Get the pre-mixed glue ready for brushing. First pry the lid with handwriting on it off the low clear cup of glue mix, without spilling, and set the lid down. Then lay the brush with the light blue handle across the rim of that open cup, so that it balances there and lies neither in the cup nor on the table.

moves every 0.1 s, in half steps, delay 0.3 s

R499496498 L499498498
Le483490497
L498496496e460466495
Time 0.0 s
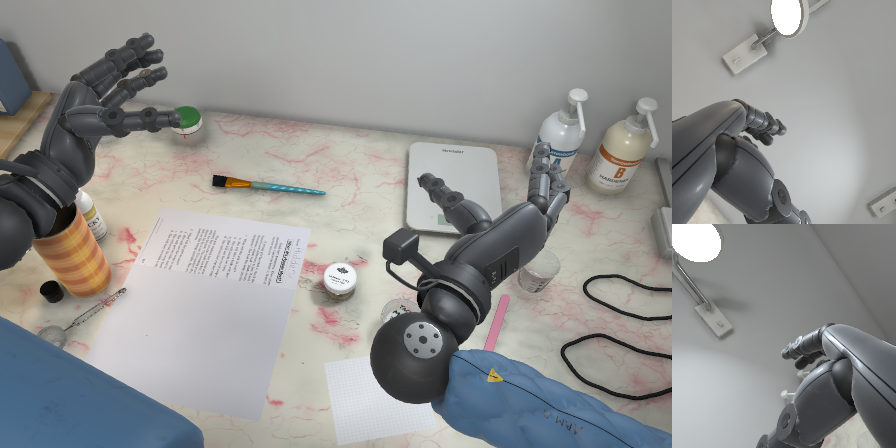C551 R538600349495516599598481508096t517487622i529606624m506607625r482607621e578612259 L451589370592486537538505408096t517513622i529394624m506393625r482393621e368653352

R496498497 Le446452490
Le445448487
Le450448484
Le456448481
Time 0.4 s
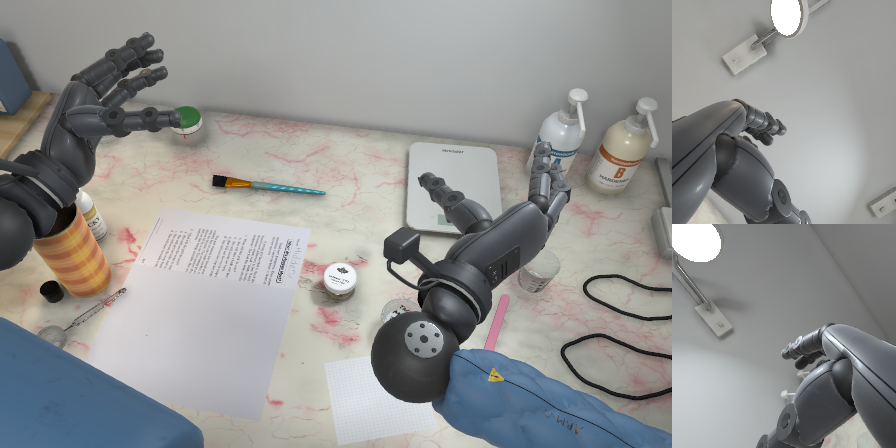C551 R538600349495516599598481508096t517487622i529606624m506607625r482607621e578612259 L451589370592486537538505408096t517513622i529394623m506393625r482393621e364649351

Le459448480
Le472460483
L497498499
hold
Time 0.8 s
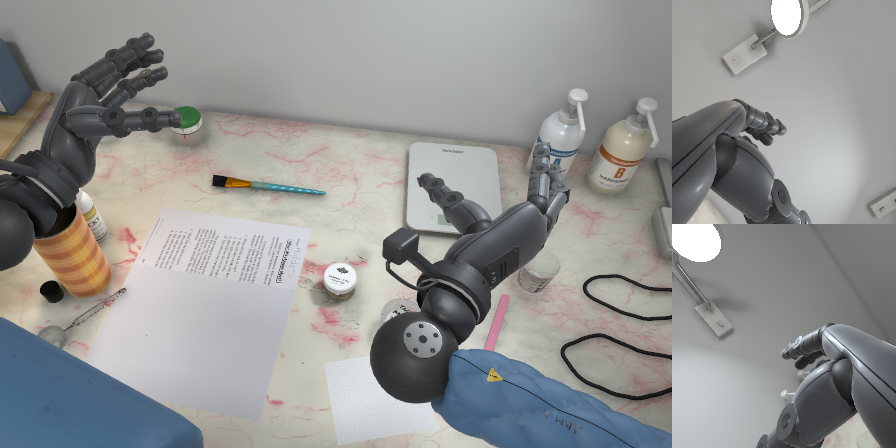C551 R537600349495516599598481508096t517487622i529606624m506607625r482607621e578612259 L451589370592485537538505408096t517513622i529394623m506393625r482393621e354636347

hold
hold
hold
Lm500502500
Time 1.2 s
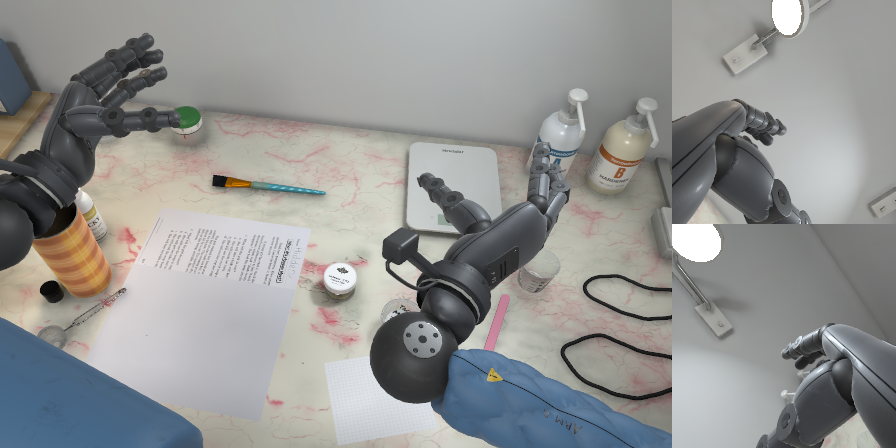C551 R537600349495516599598481508096t517487622i529606624m506607625r482607621e578612259 L450590370592486537538505408096t517513622i529394623m506393625r482393621e350631345

Lm500519499r501511502
Lm500544486r504542495
Li500501500m500555464r505563468
Lm500541457r504551450
Lr501524457
hold
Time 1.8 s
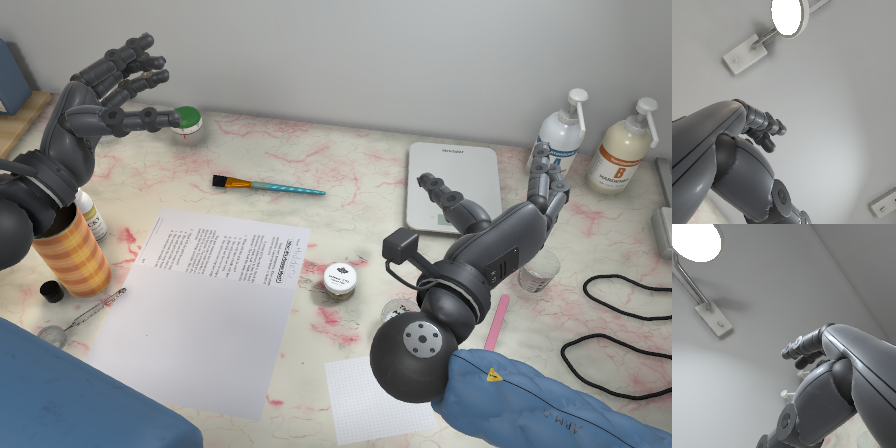C551 R537600349495516599598481508096t517487622i529606624m506607625r482607621e578612259 L450589370592486537538505408091t517513622i529394623m506415622r484410623e350631345

Lm500502494r500501493
Lm500500495r500500495
Lr500499496
Rr501490501
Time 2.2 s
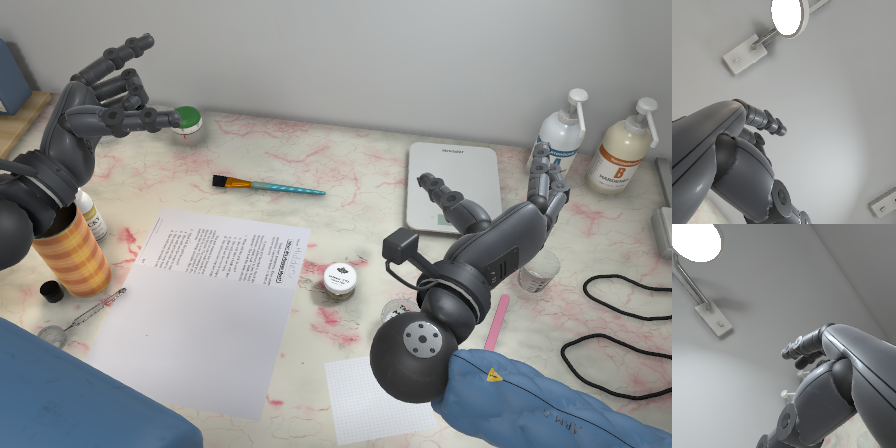C551 R537600349495516599598481508096t517487622i529606624m506607625r482607621e578612259 L450589370592486537538505408070t517513622i529395624m506456580r487461572e350631345

Rr504458495
Rr505437468
Rr504449448
Rr501477454
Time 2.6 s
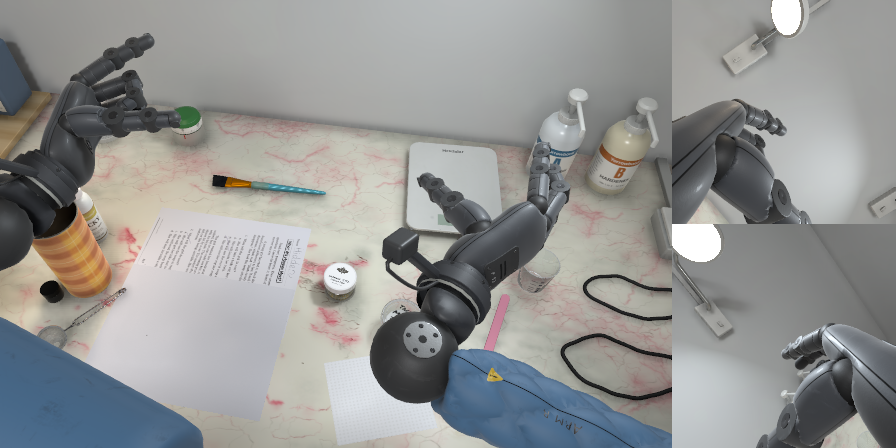C551 R537600349495516599598481508096t517487622i529606624m506607625r482605621e578612259 L450589370592486537538505408071t517513622i529395624m506456575r487460567e350631345

hold
Rr500500492
Li500501501
R499498498499498498500t500506502i499494501m500494500 L504498494500502500500t500494502i499510502
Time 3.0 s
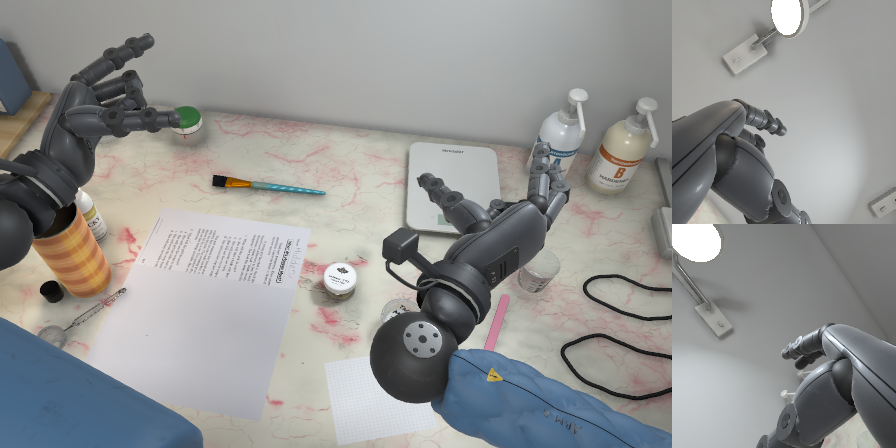C551 R537600349495516599598481508096t517487622i529606624m506607625r487540574e578612259 L450589370592486537538505408071t517513622i529395624m506456575r487460567e350631345

R500498500496496497500t500511502i499489501m500488500 L511502490501506502500t500489502
R501500502491494495500t500511502i499493501m500489500 L524506486500514504500e517528512
R500502504487492495500t500504500i500495500m500495500 L539510479498522505500t500496500e532548520
R502504508481490493500t500499500i500499500 L552514475497528508500t500498500i500503500r500500499e542554522
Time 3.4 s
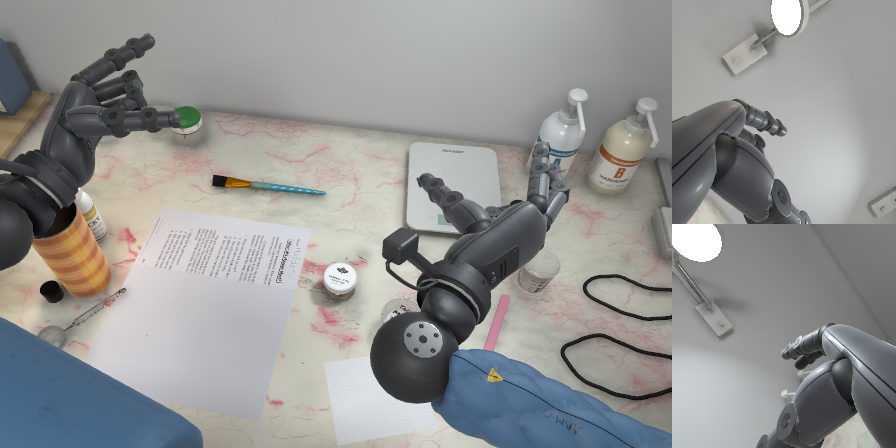C551 R537600349494516599598480509096t517488622i529604624m506606625r487540567e578612258 L451589370592486537538505408068t517512622i529398625m506456575r487460567e350631345

R503504510478488491500t500507501i500495500m500496500r500500499 L559512470499532507500t500488502i499512501m500500497r500500497e544548519
R503504512477486489500t500502500i500499500m500499500r500500501 L562512468499534507500t500497500i500501500m500500499r500500499
R504504513477484489500t500505500i500497500m500497500r500500499 L564514467498534510500t500490500i500507500m500500498r500500499
R504504513475484490500t500512501i500493501m500493500r500500497 L563512465500534513500t500506499i501493499m500500502r500500502
